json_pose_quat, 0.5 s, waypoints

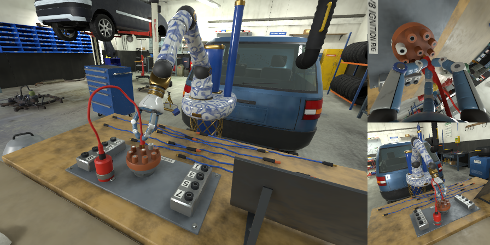R 677 1 154, 53 -1 -85, 84 -11 53, 11, tips 0 -11 145, 13 8 145, -12 7 146. Base. Camera 1089 337 432, -84 -37 -39, -42 91 3
{"arm": {"position": [0.677, 0.001, 0.154], "rotation": [0.190, 0.718, 0.638, 0.203], "gripper": 0.011, "thumb": [0.000, -0.011, 0.145], "index": [0.013, 0.008, 0.145], "middle": [-0.012, 0.007, 0.146]}, "base": [0.000, 0.000, 0.000]}

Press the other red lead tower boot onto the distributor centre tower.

{"arm": {"position": [0.674, 0.001, 0.145], "rotation": [0.198, 0.716, 0.647, 0.170], "gripper": 0.000, "thumb": [0.000, -0.006, 0.142], "index": [-0.006, 0.001, 0.134], "middle": [0.008, 0.004, 0.135]}}
